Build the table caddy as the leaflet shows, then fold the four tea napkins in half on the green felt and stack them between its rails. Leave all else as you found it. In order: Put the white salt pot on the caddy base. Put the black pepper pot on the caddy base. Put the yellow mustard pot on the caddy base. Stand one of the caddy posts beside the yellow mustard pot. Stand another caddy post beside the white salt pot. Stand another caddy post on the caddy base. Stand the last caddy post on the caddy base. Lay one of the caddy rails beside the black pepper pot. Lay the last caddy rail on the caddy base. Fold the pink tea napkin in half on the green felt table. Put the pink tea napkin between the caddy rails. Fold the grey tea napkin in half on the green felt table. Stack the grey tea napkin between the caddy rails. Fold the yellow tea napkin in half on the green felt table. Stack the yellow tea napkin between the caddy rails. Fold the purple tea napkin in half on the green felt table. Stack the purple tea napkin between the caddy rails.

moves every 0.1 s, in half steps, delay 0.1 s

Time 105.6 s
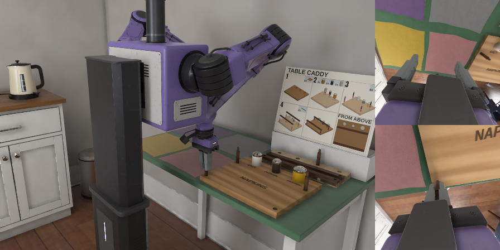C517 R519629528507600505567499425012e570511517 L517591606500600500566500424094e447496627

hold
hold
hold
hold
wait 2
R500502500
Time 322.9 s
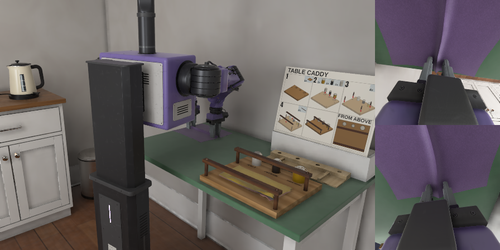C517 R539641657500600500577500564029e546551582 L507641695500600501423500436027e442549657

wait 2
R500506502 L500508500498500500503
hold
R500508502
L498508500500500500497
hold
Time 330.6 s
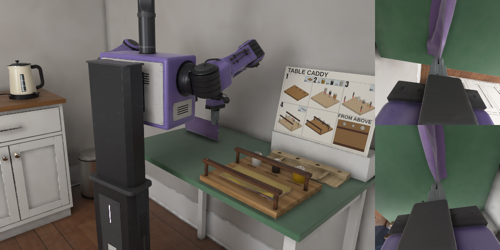C517 R535619637500600500575501567002e562524569 L501619674500600500426500433002e427528659

R452524458 L452524458
R454526458 L454526458
R456526460 L456528460
R458528462e492502506 L458528462
R460530464 L458530464
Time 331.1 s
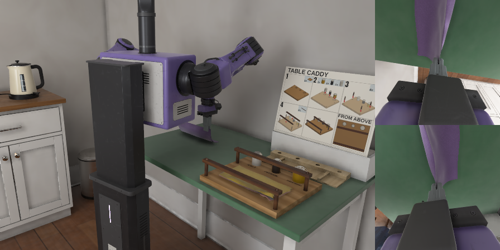C517 R525624628500600499574501567002e561521569 L491624665500600500426500433002e419527660

R460532466 L460532464
R462534466 L462534466e478510501
R462534466 L462534466e480512501
R464534468 L464534468e480516503
R466532468 L466532470
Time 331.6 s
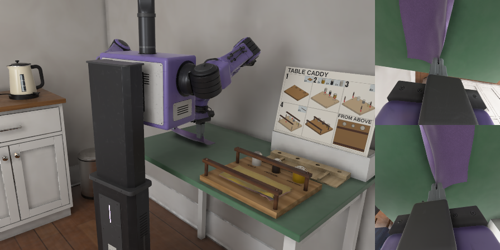C517 R516631621500600499574501567002e558522572 L483631658500600500426500433002e414529660

R468532472 L468530472
R469530474 L471530474
R475526479e487512511 L475526477
R481520483e488510509 L479522483
R485516487e492510506 L485516487
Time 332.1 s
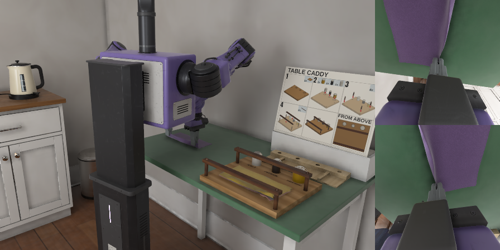C517 R509638615500600499574501567002e554524575 L476638652500600500426500433002e411531660

R489510491e494504504 L489510491
R494506494e498504502 L494506494
hold
hold
hold
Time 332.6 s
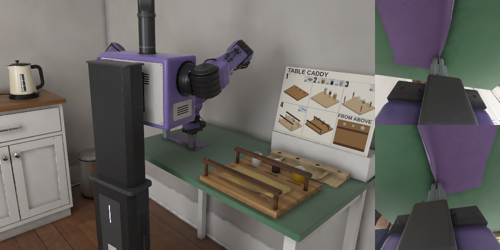C517 R507640613499600499574501567002e553525576 L474640650500600500426500433002e409533660

R498502496500500500510 L496502496500500502510
R494502492500500500516 L494502492500500500516
R487502489 L487502489
R483500487500500500506 L485500487500500500506
R481498485 L481498485
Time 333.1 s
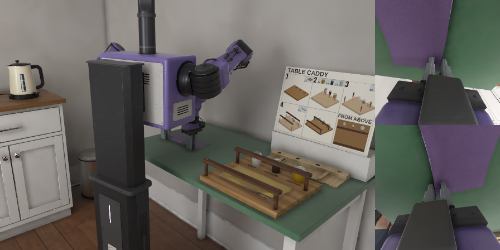C517 R506641611499600499574501567024e552525576 L472641648500600500426500433024e409533660

R481498483500500500506 L481498483500500500506
R483498483 L483498485
R483496485 L485496485
R487488489 L489488489
R494478494 L494478492
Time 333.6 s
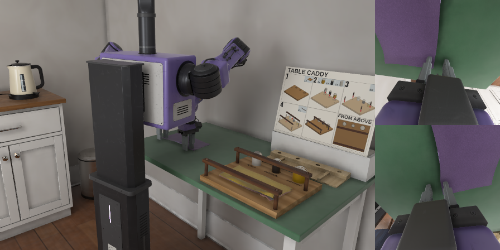C517 R502640608500600499574501567030e549523577 L469640645500600500426500433030e406532660

R498468498e507480490 L498468498
R500462500e513478485 L500462500
R500462500 L500464500
R502470500 L500470500
R500482500 L500482500
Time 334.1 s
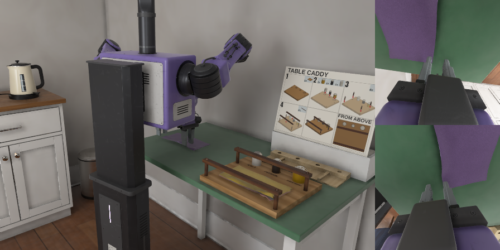C517 R502633608499600500574501567030e550519575 L468633645500600500426500433030e403528659

R500492500 L500492500
hold
hold
hold
R504502502 L504502502
R508506506502500498500 L506504506
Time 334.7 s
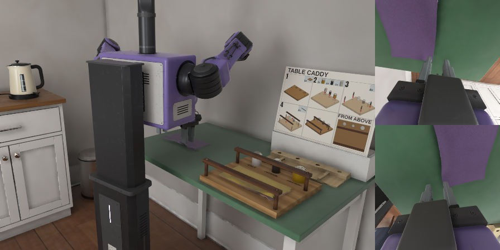C517 R502631608499600499574501567030e551517574 L468632645500600500426500433030e402527658

R515510511 L513508509502500498500
R519514513504500498500 L517512511e510514505
R521516515504500496500 L519516513504500496500e512514505
R521520515504500496500 L517520513
R517522515504500496500 L515522513
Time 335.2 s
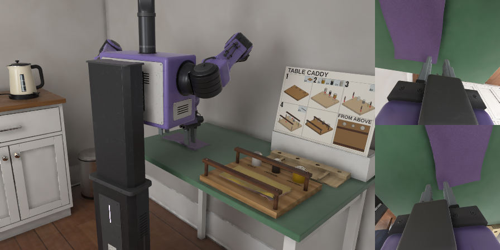C517 R505634610501600501574498567030e551518575 L471634647501600501426502433030e404529659

R513522511 L511522509502500498500
R508520508 L508520506
R504518504 L504518502
R502514500 L500512502
R500510498e504512502 L500510500
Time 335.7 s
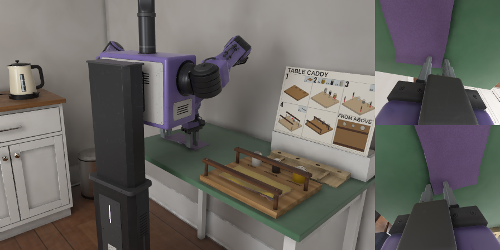C517 R507639612503600503574496567030e550521576 L473639649502600502426503433030e408531660

R500506500
hold
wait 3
R500502498 L500502500
L500504500
R500504500 L500506500
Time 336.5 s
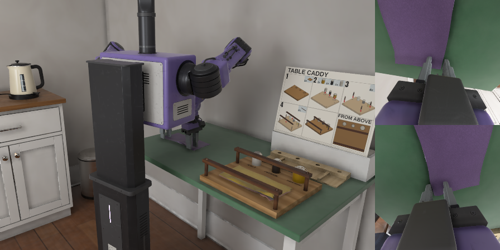C517 R507640612503600503574496567030e551522577 L473640649502600502426503433030e408532660

R500504500 L500506500
R500506500 L500506500
R500506500500500500497 L500506500500500500497
R502506502
R504504504500500500495 L502504502500500500495
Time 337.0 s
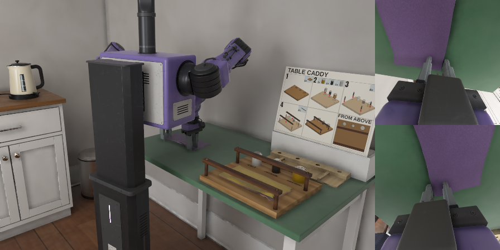C517 R507641612503600503574496567027e550523577 L473641649502600502426503433027e409532660

R506506504 L504506504
R506504506500500500495 L506504506498500500495
R508504506 L506504506
R508504508500500500495 L506504508500500500495
R508504508 L506504508500500500500
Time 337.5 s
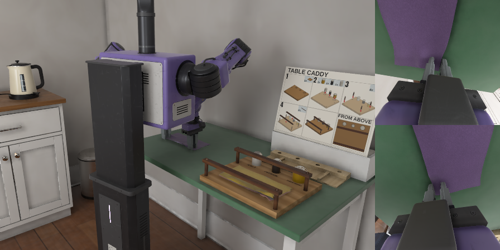C517 R508641612503600503575496567018e551524577 L474641649502600502426503433019e409532660

R508504508500500500496 L506506508500500500495
R508504508 L506506508
R508504508500500500497 L506504508500500500497
R508504508 L506504508
R508504508500498500497 L504508508500500500497
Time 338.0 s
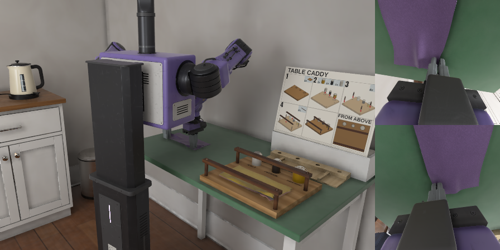C517 R509641613502600502575497566002e552524577 L475641650502600502426503433008e410532660

L502508506
L500506504500500502497
hold
hold
L500506504500500500504
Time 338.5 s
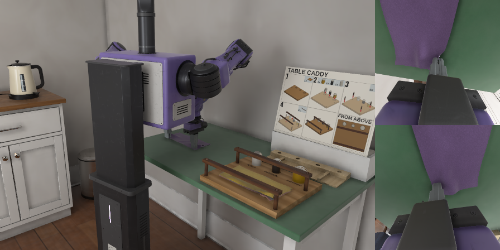C517 R510641614502600502574497567000e552524576 L476640650502600502426503433002e411532660

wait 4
R500504500
R496504498
R494504494
R492504492
R490504493500500500500
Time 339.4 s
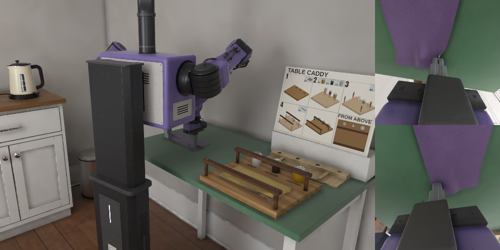C517 R509641614502600502574497567000e552524577 L476640650502600502426503433002e411532660

R492504492
R494500494
R496496496500500500512
R498490498
R500484502500500500520
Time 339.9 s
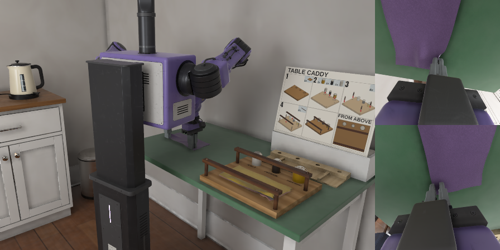C517 R508641612503600503574496567012e550523577 L476640650502600502426503433002e411532660

R498482504
R496484508
R496490506
hold
hold
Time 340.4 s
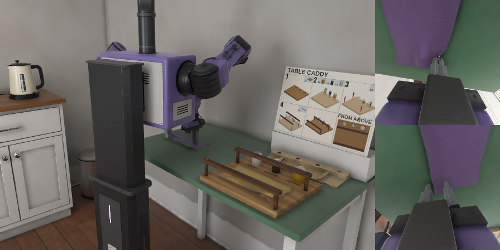C517 R507637613503600503574496567032e550521576 L476640650502600502426503433002e411532660

R500500502
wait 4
R500502502
hold
hold
R500502502
R502504502
R502506502
R502510502
R502510500
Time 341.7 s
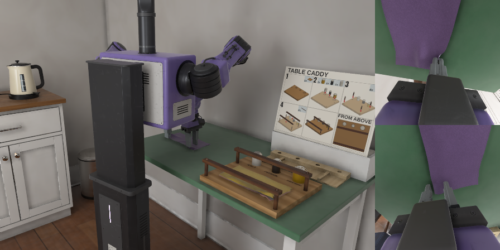C517 R507638613503600503574496567032e550521576 L476640650502600502426503433002e411532660

R502510500
R502508500
R502506502
R502504502
hold
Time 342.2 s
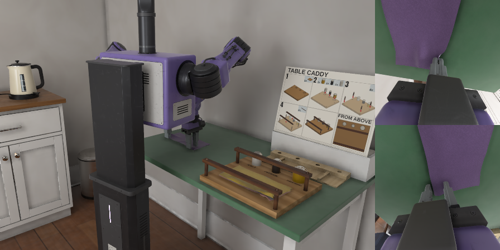C517 R507640613503600503574496567032e550522577 L476640650502600502426503433002e411532660

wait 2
R500502500
R500504502
R500506502
R500508502
R500508500
R500508500
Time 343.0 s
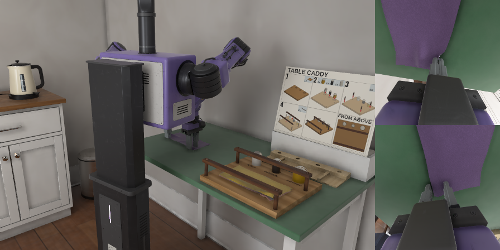C517 R507641613503600503574496567032e550523577 L476640650502600502426503433002e411532660

R502508502498500500496
R502508504
R504508504498500500495
hold
R504506504500500500495
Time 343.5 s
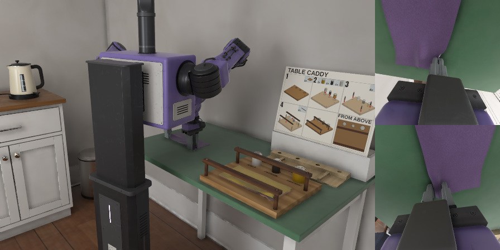C517 R508641613503600502574496567023e549523578 L476640650502600502426503433002e411532660

R506506506
R508506506500500502495
R508506508
R508506508500500500495
R508506508
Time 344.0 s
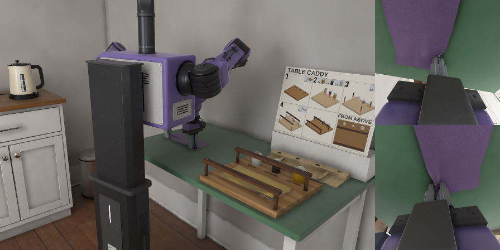C517 R508641614502600502575497567015e550524577 L476640650502600502426503433002e411532660

R508506506500500500497
R508506506
R510506505500500500497
R510506505
R510506505
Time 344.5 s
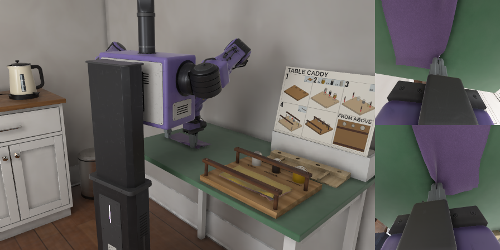C517 R509641615502600502575497566002e551524577 L476640650502600502426503433002e411532660

hold
R508506504500500498497
hold
hold
R506506502500500500504
hold
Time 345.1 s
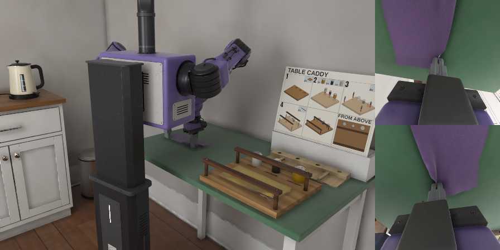C517 R509641615502600502575497566002e551524577 L476640650502600502426503433002e411532660

hold
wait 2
R506502502 L500502504
R506496502498498498500 L500498504
R506488502 L500490504498498502500
R506480502496496500500 L500482502
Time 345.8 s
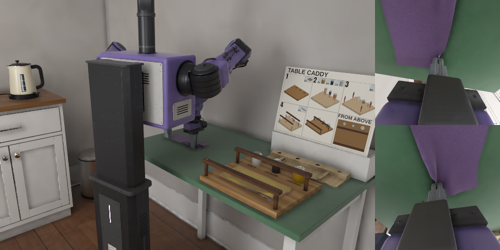C517 R510641616502600502575497567002e551524577 L476640651502600502426503433002e411532660

R504470502 L502470502498496502500
R504462502496494502500 L504462500498496504500
R506454502 L506456502
R510448503498496502500e521478477 L508450502498496502500e492478494
R512444503498496502500 L512444501e488476493
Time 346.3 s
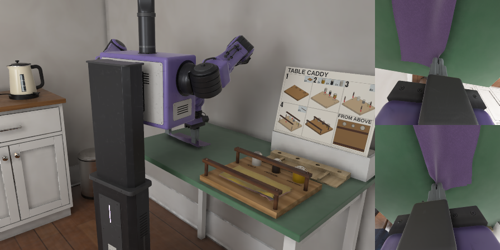C517 R511634616502600500572499569002e553520574 L476634651500600501427501431002e410528660

R514438505 L512440501e490476493
R516434505500496500500 L514434503500498502500e492472492
R518432505500496500500 L514432503500496502500
R522430505 L518430501
R528430503498496500500 L522432497500496500500
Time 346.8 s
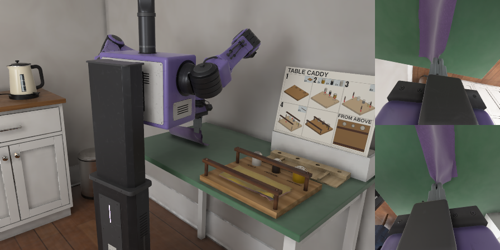C517 R514621617501600500571499571002e557513568 L479620652500600500429500430002e407522658

R534430498498494500500 L528430491500494500500
R540430492500492500500e529474450 L531430484500492500500
R545430488500492500500e533478446 L537430478500492500500
R551430485500490500500e533480442 L541430474500490502500
R555430483498490500500e531480440 L545430472500490502500
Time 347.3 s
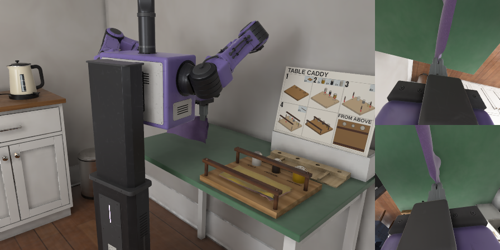C517 R521605617500600500567499574002e563507558 L485605650500600500432500426002e409514655

R557432483498490500500e529482440 L545432472498490500500
R551438483500490498500e523484447 L541438472498490500500
R543448486500492498500 L535448476500492500500
R532460490500494498500 L525460481500494500500
R524470493498496500500 L519470487500496500500
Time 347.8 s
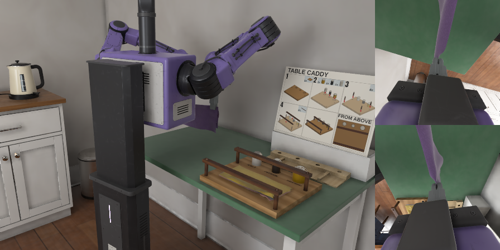C517 R533591613501600500562499579002e569503546 L494591644500600500438500422002e416506651

R514484497 L510482493
hold
R502498500
L500500500
hold
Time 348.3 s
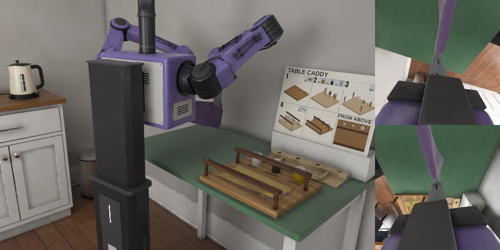C517 R536587613501600499560500580002e570502543 L497587642500600500439500421002e418503650

hold
hold
hold
R500500498
hold
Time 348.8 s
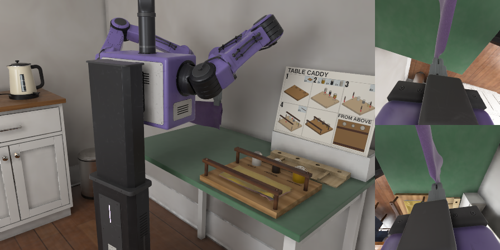C517 R536587613501600500560500580002e570502543 L497587642500600500439500421002e418503650

hold
hold
hold
hold
hold
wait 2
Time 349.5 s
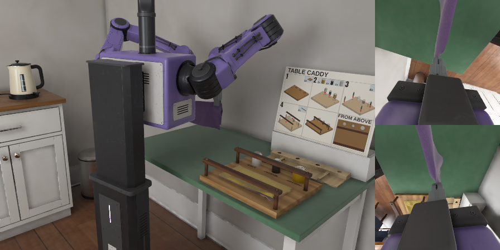C517 R536587612501600500560500580002e570502542 L497587642500600500439500421002e418503650

B500500499
B499500493
B497500481
B495500467
R502498496 B494500455
L502500496 B492500444
